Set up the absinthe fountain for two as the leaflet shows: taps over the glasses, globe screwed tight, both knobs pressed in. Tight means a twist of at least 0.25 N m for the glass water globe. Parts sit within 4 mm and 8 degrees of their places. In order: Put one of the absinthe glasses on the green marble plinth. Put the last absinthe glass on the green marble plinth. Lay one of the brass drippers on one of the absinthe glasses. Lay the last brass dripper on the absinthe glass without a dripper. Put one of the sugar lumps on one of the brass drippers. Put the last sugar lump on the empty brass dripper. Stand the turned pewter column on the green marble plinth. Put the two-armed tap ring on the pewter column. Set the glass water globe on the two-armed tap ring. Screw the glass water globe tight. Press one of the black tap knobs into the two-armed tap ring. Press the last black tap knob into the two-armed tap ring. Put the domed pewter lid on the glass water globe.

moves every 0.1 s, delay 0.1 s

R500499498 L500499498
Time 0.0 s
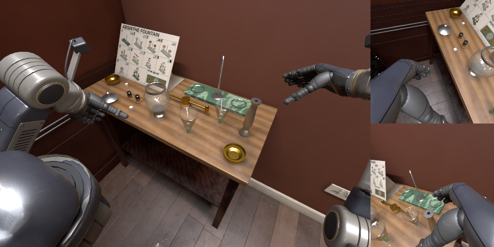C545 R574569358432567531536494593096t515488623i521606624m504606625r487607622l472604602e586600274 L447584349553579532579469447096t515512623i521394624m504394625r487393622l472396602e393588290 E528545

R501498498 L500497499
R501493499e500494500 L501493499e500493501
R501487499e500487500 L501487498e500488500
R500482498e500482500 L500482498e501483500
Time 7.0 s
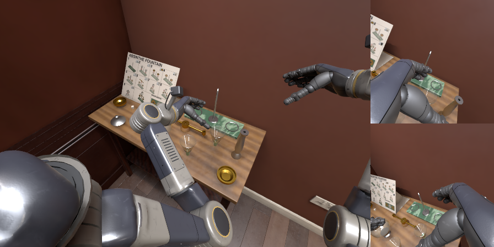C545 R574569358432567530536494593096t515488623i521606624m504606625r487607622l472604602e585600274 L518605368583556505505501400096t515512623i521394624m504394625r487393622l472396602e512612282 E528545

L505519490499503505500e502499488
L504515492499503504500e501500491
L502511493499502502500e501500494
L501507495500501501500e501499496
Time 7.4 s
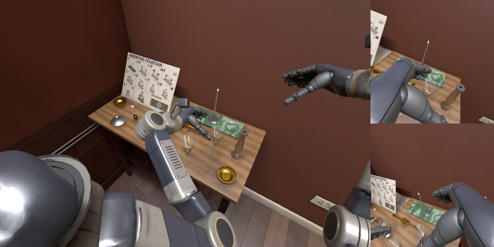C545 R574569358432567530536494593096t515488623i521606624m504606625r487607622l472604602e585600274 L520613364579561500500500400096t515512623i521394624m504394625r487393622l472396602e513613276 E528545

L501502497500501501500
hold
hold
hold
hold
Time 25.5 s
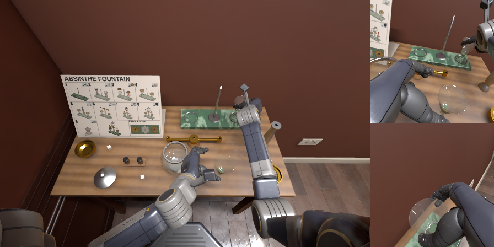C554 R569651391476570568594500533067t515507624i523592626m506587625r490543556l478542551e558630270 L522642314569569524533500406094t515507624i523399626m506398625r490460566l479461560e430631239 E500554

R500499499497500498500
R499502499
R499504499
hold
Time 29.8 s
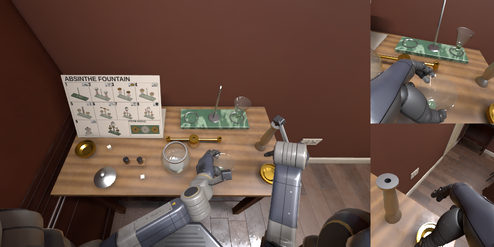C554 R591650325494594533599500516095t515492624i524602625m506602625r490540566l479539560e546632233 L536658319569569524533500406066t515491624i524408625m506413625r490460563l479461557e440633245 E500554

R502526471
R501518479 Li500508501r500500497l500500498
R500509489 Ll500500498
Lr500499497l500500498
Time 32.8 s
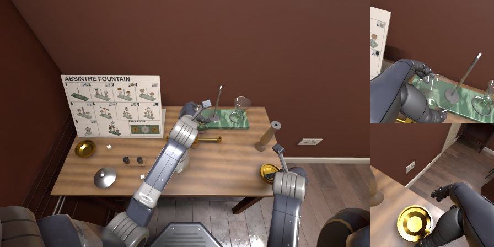C554 R592663311494594533599500516095t515492624i524602625m506602625r490540566l479539560e537626218 L517638368561569539554500416065t515492624i523410625m506415625r490457555l478458551e463631261 E500554

L481505544501493500500
L484513538500494500500
L488518530500495500500
L493517516
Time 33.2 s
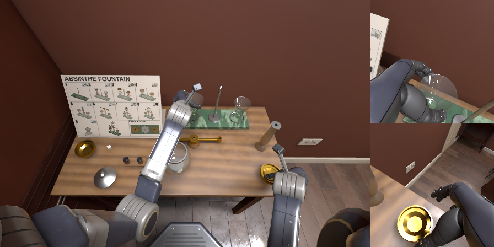C554 R592663311494594533599500516095t515492624i524602625m506602625r490540566l479539560e537626217 L509642388557569544561500421065t515492625i523410625m506415625r490456555l478458551e469626272 E500554

L497513503
L499507498
hold
hold
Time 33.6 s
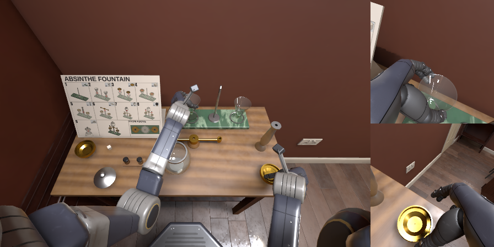C554 R592663311494594533599500516095t515492624i524602625m506602625r490540566l479539560e537626217 L507648392556569546563500423065t515492625i523410625m506415625r490456555l478458551e469625275 E500554

R499500500
L500500498
L499503498501500499500
L499505497501500498500
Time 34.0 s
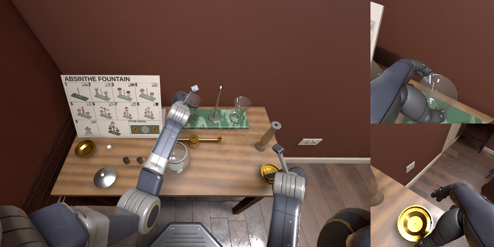C554 R592663311494594533599500516095t515492624i524602625m506602625r490540566l479539560e537626217 L507648392556569546563500423065t515492625i523410625m506415625r490456555l478458551e469625275 E500554

L499507497500500498500
L500508498500500498500
L499508499
L499505499
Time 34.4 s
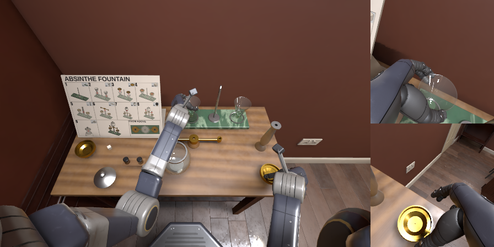C554 R592663311494594533599500516095t515492624i524602625m506602625r490540566l479539560e537626217 L507651392558567546563499423065t515492625i523410625m506415625r490456555l478458551e468626274 E500554

hold
Lt500487499m500502500
hold
hold
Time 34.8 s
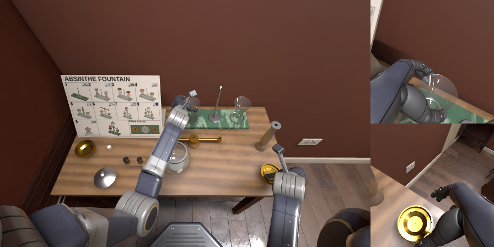C554 R592663311494594533599500516095t515492624i524602625m506602625r490540566l479539560e537626217 L507653392558567546563499423065t516492624i524410625m506415625r490456555l478458551e468626273 E500554

Lt500494500i500504500m500501500
L499500499t501500500i500501500m500501500
Lt500502500i500499500m500499500
Lt500503500i500497500m500497500
R500499499 Lt500503500i500496500m500495500
Lt500508500i500493500m500491500r500501502l500501501
Lt500511500i500493501m500488500r500503504l501503503
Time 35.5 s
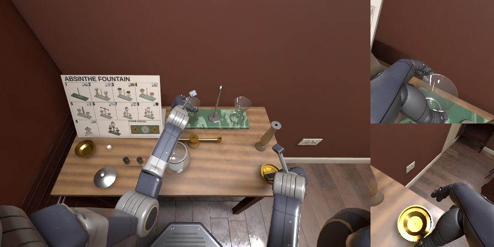C554 R592663311494594533599500516095t515492624i524602625m506602625r490540566l479539560e537626218 L507653392558567546563499423073t516496624i524406625m506411625r490457555l478458551e468626273 E500554

Li500495500r500502504l501502506
Lr500501507l501501503
Lr500501505l500500502
Lr500501504l500500502
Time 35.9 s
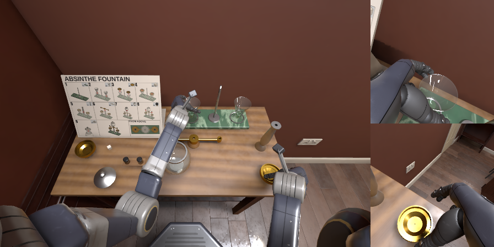C554 R592663311494594533599500516095t515492624i524602625m506602625r490540566l479539560e537626218 L507653392558567546563499423092t515506624i524400625m506400625r490459562l478460555e468626273 E500554

Lr500500502
Lr500500502
Ll500500502
hold
R499503500t500496499i500504499m500505500 L497497497
R498509503 L493492493l501500501
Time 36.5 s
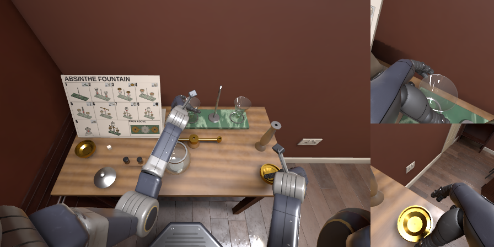C554 R592663311494594533599500516095t515492624i524602625m506602625r490540566l479539560e537626218 L507653392558567546563499423092t515507624i524399625m506400625r490460566l478460559e468626273 E500554

R498516506501500500500 L488485489
R497522508 L483478485
R497524508 L480477477499499501500t500502500i500499501m500498501
R498521506 L482480467497496502500
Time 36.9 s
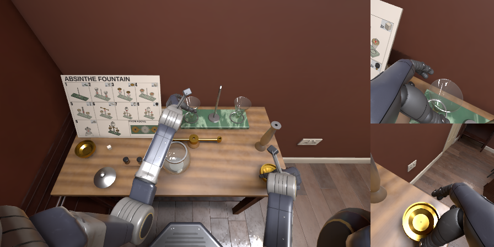C554 R591671315494594534599500516096t515488623i524605625m506607625r490540566l479539560e538627219 L501645386557567547564499423092t515507624i524399625m506400625r490460566l479460559e465628270 E500554

R498515504 L480486462495494503500i500499500m500499500
R499510503 L472493462494493504500
R499506502t500509501i500491501m500491500 L463498466495493504500
Rt500513501i500487501m500488500 L455500473495493504500
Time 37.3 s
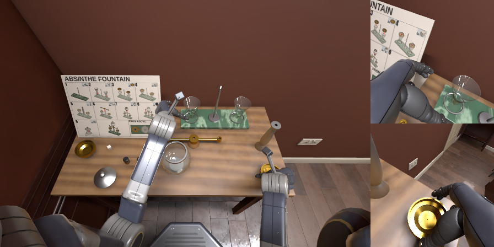C554 R591678317494594534599500516096t515488623i524605625m506606625r490540566l479539560e539627221 L490641371550573547571497429095t515509624i524398625m506398625r490460566l479460559e459632260 E500554

Rt500514501i500488500m500488500 L450500479496494503500
R500499499t500505502i500502500m500501500 L449500482496495502500
Rt500504503i500500501m500501500r500500499l500500499 L449501482496495502500
Rt500508503i499495502m500496500r500500497l500500497 L450501482497495503500
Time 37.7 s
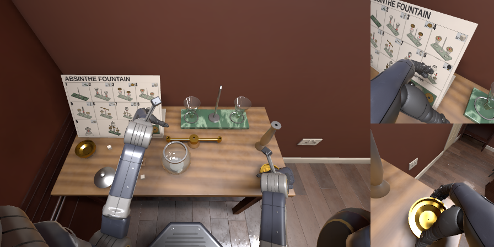C554 R591678317494594534599500516087t515497625i524598625m506599625r490540566l479539560e540628221 L468641362543578546577496436096t515509624i524398625m506398625r490460566l479460559e452633252 E500554

Rt500509501i499490501m500492500l501500497 L450502484497495503500
Ri499492501r500500497 L450505485496495503500
Rt500510501m500494500r500500497l501501497 L450509486495495503500
Rt500512501i500493500m500494500 L450511488495495504500
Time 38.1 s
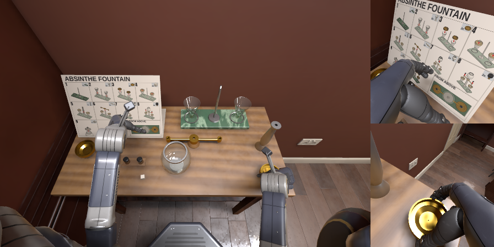C554 R591678317494594534599500516083t515497625i523595626m506596625r490540563l479539557e540628221 L445643355536582544581496442096t515509624i524398625m506398625r490460566l479460559e448634246 E500554

Rr500500497l500500498 L451513489496494504500
Rr500500497l500500498 L451514489496494504500
L451515489495494504500
L451515490495494503500
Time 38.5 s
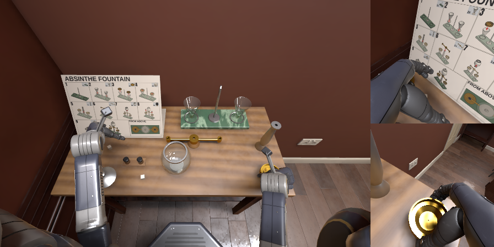C554 R591678317494594534599500516082t515498625i524595625m506595625r491540559l479540553e540628221 L423649351527587541586497450096t515509624i524398625m506398625r490460566l479460559e449633244 E500554

Ri499493501m500494500r499501498l500501498 L451516491496494503500
L451516491496494504500
L451515490495494504500
Rr500502499l500501499 L451515489495494504500
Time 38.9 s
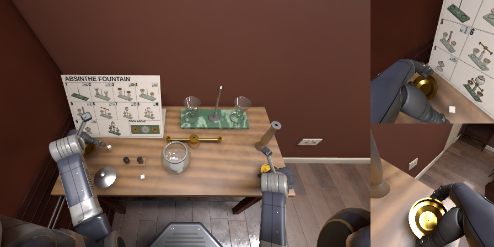C554 R591678317494594534599500516082t515498625i524595626m506595625r490541557l479541551e540628221 L401657347519591537591498458096t515509624i524398625m506398625r490460566l479460559e451634250 E500554

L458513491496495504500
L468510493497496503500e503498520
L480506495498497502500
L493502498
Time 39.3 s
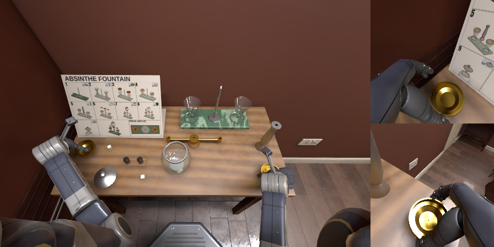C554 R591678317494594534599500516082t515498625i524595626m506595625r490542556l478542551e540628221 L384662343513594532593499464096t515509624i524398625m506398625r490460566l479460559e452633259 E500554

hold
hold
hold
hold
L501499500
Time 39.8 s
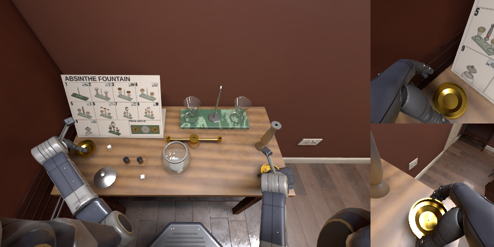C554 R591678317494594534599500516082t515498625i524595626m506595625r490542556l478542551e540628221 L382663343512594532593500464096t515509624i524398625m506398625r490460566l479460559e453633261 E500554

hold
hold
hold
R500491499
R499481500t501510501r500501500
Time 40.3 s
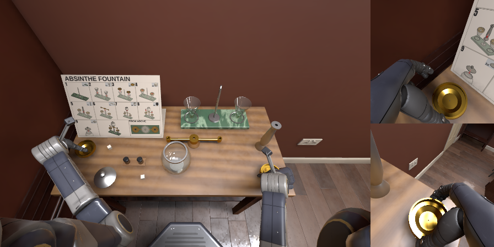C554 R591678317494594534599500516082t515498625i524595626m506595625r490542556l478542551e540628221 L383663343512594532593500464096t515509624i524398625m506398625r490460566l479460559e453633261 E500554

R494470506500497500500
R489461513500495500500
R484457518500493500500t501512501i499491501m500493500
R481457521500491500500
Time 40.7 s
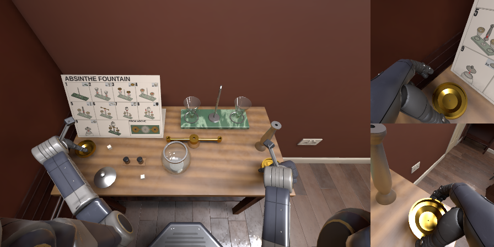C554 R588665320494594534598500520082t515497625i524594626m506595625r490543556l478542551e541629223 L383663344512594532593500464096t515509624i524398625m506398625r490460566l479460559e453633261 E500554

R480457522500491500500
R480457523500491500500
R480457524500491500500
R481459527500492500500
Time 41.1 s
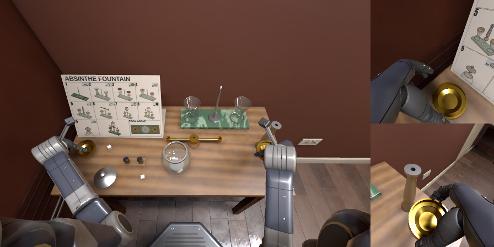C554 R579646330489594533595499533082t516497625i523593626m506594626r490543556l478542551e548632234 L383663343512594532593500464096t515509624i524398625m506398625r490460566l479460559e453633261 E500554

R483466534500494501500
R486475541500496501500t499513501i499493500
R492489546500499500500
R497501549500502500500
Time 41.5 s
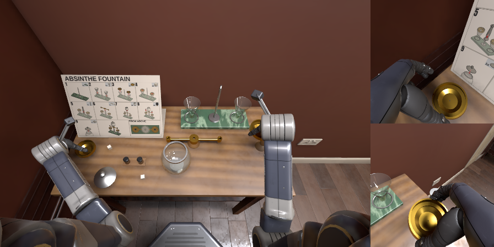C554 R572631346486594531591500541082t516497625i523593626m506594626r490543556l478542551e557633257 L383663343512594532593500464096t515509624i524398625m506398625r490460566l479460559e453633261 E500554

R499506551e510488540
R499508551e509486537
R499508551501498500500e507484534
R497507551501495500500
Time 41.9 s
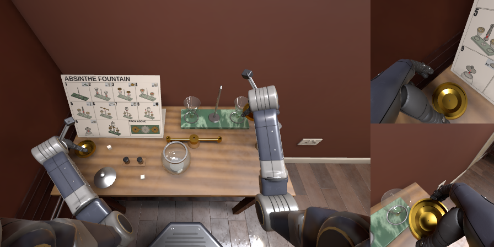C554 R571633368487594531592500540082t515497625i523593625m506594626r490543556l478542551e562627276 L383663343512594532593500464096t515509624i524398625m506398625r490460566l479460559e453633260 E500554

R496509547501493500500
R496512540501493500500
R498513523
R500513507
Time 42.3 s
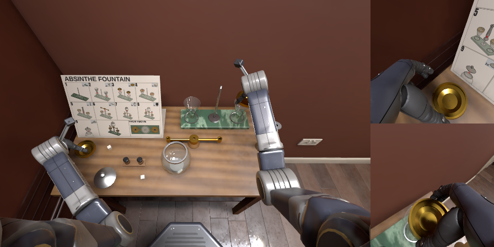C554 R569638389484594529588500548082t515497625i523593625m506594626r490543556l478542551e563620289 L383663343512594532593500464096t515509624i524398625m506398625r490460566l479460559e453633260 E500554

R501509499
hold
hold
hold
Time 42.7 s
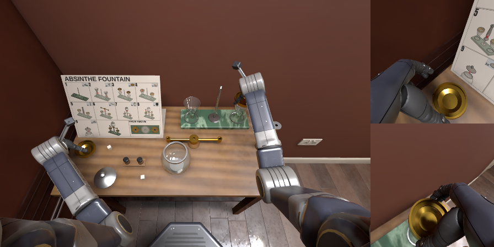C554 R569641392484594530587500549082t515497625i523593625m506594626r490543556l478542551e563620289 L383663343512594532593500464096t515509624i524398625m506398625r490460566l479460559e452633260 E500554

R501501501
R501503502499500498500
R501506502498500498500
R500508501498500498500
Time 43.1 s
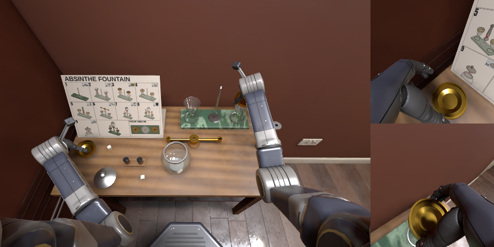C554 R569642392485594529587499549082t515497625i523593625m506594626r490543556l478542551e563620289 L383663343512594532593500464096t515509624i524398625m506398625r490460566l479460559e452633260 E500554

R500508500
R500507499
R501505498
R501503499
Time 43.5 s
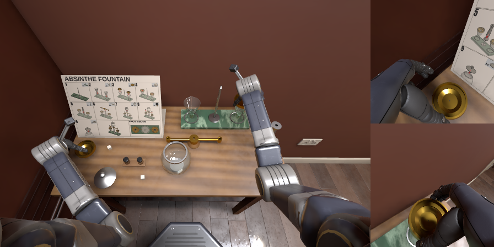C554 R569646393487595527587498549082t515497625i523593625m506594626r490543556l478542551e562620290 L383663343512594532593500464096t515509624i524398625m506398625r490460566l479460559e453633260 E500554

R501501499
hold
hold
hold
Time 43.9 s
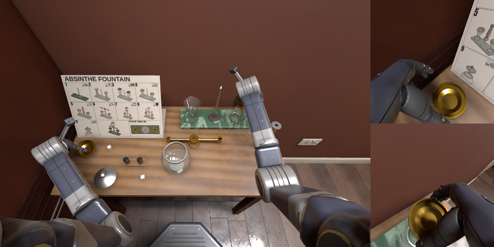C554 R569647393487595528587498549082t515497625i523593625m506594626r490543556l478542551e562620289 L383663343512594532593500464096t515509624i524398625m506398625r490460566l479460559e453633260 E500554

hold
hold
hold
R501499498
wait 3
Rt500506501i500496501m500497500
Rt501500500i500499500m500499500
